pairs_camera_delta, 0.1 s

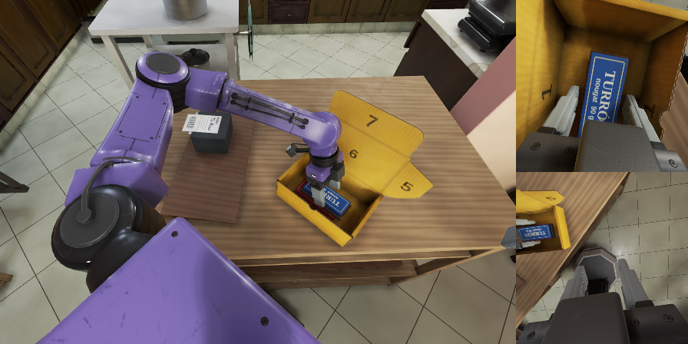R 336 94 277, 13 41 90, 77 53 -35, 46. L 192 57 656, 25 72 65, -68 61 -41, 65. Base. Head 40 56. Camera 1453, 0 -56 -83

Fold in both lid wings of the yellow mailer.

R: position x=+2 y=+1 z=+8 rotation rx=+1.3 ry=-1.3 rz=-0.6 | L: position x=+0 y=-5 z=-8 | base forward=+0 left=+0 turn_left=+0.0
